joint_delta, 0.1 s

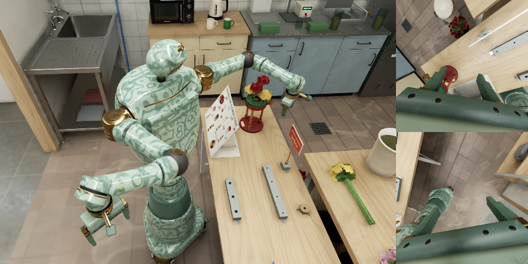R joints 93 -9 67 106 23 146 23, 333 -485 1313, 0 0 -100, 0 -100 0, 110. L joints 84 88 -85 92 115 -112 45, 350 600 1172, -5 20 -98, 6 -98 -21, 71. Torso joints 509. Base. Camera 790 -587 2118, -49 52 -70, 72 70 2

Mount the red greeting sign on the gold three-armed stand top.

R500500500499500500500500 L494440503439511483423500
